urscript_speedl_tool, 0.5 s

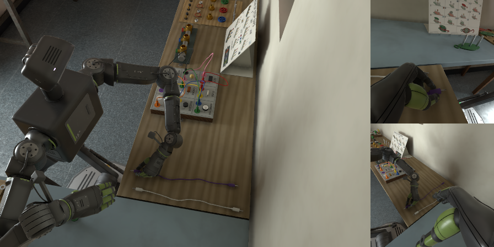R -271 869 361, -17 87 47, 94 -1 35, 96, tips 15 -12 123, 21 106 124, 4 106 125, -13 107 122, -28 104 102. L -184 1215 612, -69 71 11, 13 -3 99, 0, tips 15 -37 124, 16 -61 126, 7 -44 67, -10 -41 60, -21 -40 54. Base. Camera 1247, 2 81 59, 100 -2 0

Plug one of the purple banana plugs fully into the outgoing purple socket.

speedl(in_tool([0.000, 0.000, 0.000, 0.00, 0.00, 0.00]), a=5) # right
rq_move(0) # right
set_thumb([0.000, 0.000, 0.000]) # right
set_index([0.000, 0.000, 0.000]) # right
set_middle([0.000, 0.000, 0.000]) # right
set_ring([0.000, 0.000, 0.000]) # right
set_little([0.000, 0.000, 0.000]) # right
speedl(in_tool([0.058, 0.095, -0.090, -0.03, -0.30, 0.07]), a=5) # left
rq_move(255) # left
set_thumb([0.000, -0.006, 0.000]) # left
set_index([0.000, 0.007, -0.002]) # left
set_middle([0.000, -0.002, -0.006]) # left
set_ring([0.000, -0.002, -0.004]) # left
set_little([-0.001, -0.002, -0.002]) # left
set_base([0.000, 0.000, 0.000])
